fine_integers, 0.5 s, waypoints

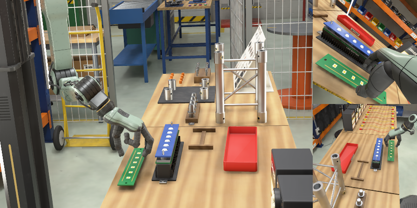R 375 -305 70, 3 0 -100, 100 -7 3, 61, tips 19 16 148, 30 97 150, 8 97 150, -13 50 71. Camera 616 -1909 736, -9 95 -30, 100 8 -6
37504,-30458,6968,22784,21284,288,6137,1914,1618,14841,3030,9655,14956,843,9676,14955,-1337,4985,7058

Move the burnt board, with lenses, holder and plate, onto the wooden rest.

44176,-25932,11968,22942,21203,275,6392,1925,1434,14838,3035,9805,14953,847,9690,14951,-1335,4851,7976
